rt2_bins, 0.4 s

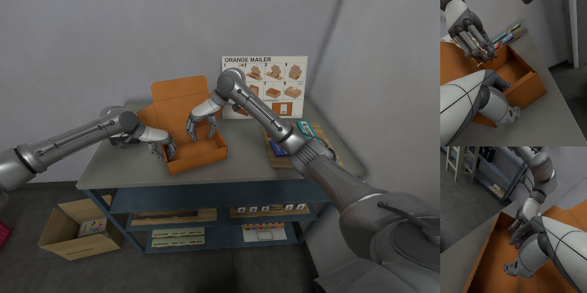R 666 -140 950, 1 1 -100, 14 99 2, 40, tips 14 23 135, 25 79 136, 7 79 136, -11 79 131. L 681 17 869, 0 0 -100, -3 100 0, 9, tips 17 -43 132, 25 -67 135, 6 -68 135, -11 -67 131. Base. Head -19 44. Camera 135 -27 1409, 68 -23 -69, -32 -95 0

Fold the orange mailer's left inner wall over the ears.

0 119 143 138 145 113 82 157 128 128 128 128 128 128 128 128 128 128 128 128 128 128 128 128 128 128 255 127 128 128 128 128 128 128 128 128 128 128 128 128 128 128 128 128
